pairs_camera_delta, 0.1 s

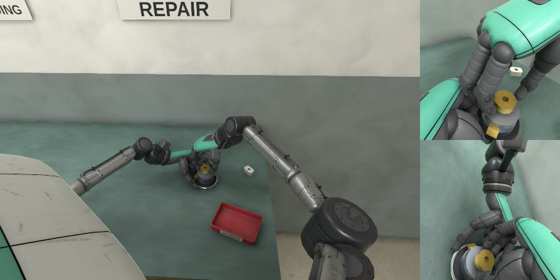R -13 85 844, 4 75 66, -87 -31 40, 35, tips 16 22 124, 24 71 125, 6 72 125, -10 40 64, -22 40 57. L -24 122 881, 58 80 14, -59 54 -60, 47, tips 15 -5 124, 14 -91 125, 6 -45 63, -10 -43 56, -22 -42 51. Base. Camera 687, -2 -75 -66

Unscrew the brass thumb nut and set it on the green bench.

R: position x=-1 y=+0 z=-1 rotation rx=+0.9 ry=+16.9 rz=+15.6 grip=+1 thumb thumb_x=+0 thumb_y=+0 thumb_z=+0 index index_x=+0 index_y=+0 index_z=+0 middle middle_x=+0 middle_y=+0 middle_z=+0 ring ring_x=+0 ring_y=+0 ring_z=+1 little little_x=+0 little_y=+0 little_z=+1 | L: position x=+0 y=+0 z=+0 rotation rx=-0.1 ry=+0.0 rz=+0.0 grip=-15 thumb thumb_x=+2 thumb_y=-28 thumb_z=-3 index index_x=+2 index_y=+26 index_z=-1 middle middle_x=+0 middle_y=+0 middle_z=+1 ring ring_x=+0 ring_y=+1 ring_z=+0 little little_x=+0 little_y=+0 little_z=+0 | base forward=+0 left=+0 turn_left=+0.0
